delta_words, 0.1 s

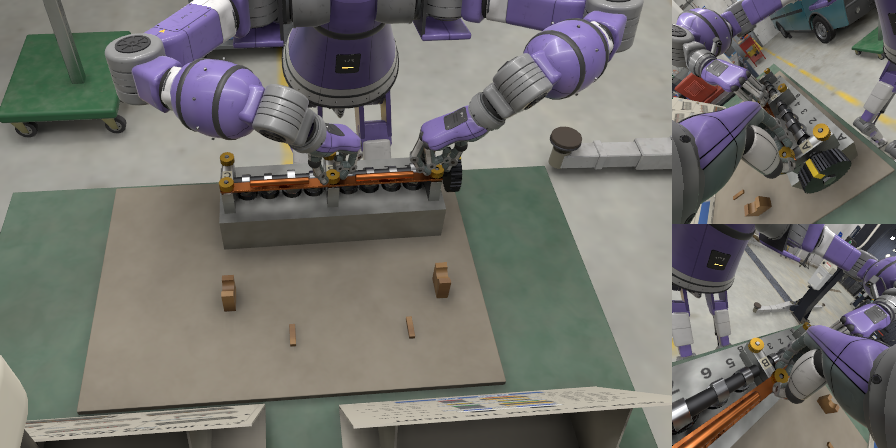R 4 841 838, 0 100 0, 82 0 57, 19, tips 15 30 124, 25 64 126, 6 63 125, -10 41 58. L 189 841 860, 0 100 1, 100 0 0, 17, tips 16 -30 124, 24 -61 125, 6 -65 125, -10 -42 58. Base. Camera 1001, 1 76 65, 100 -1 0

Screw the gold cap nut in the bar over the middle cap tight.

R left 1 cw 17 close 15t501506499i499495499m500498499r500501498 L near 1 cw 17 tipright 1 close 15t497492498i500501500m500504499r500500498
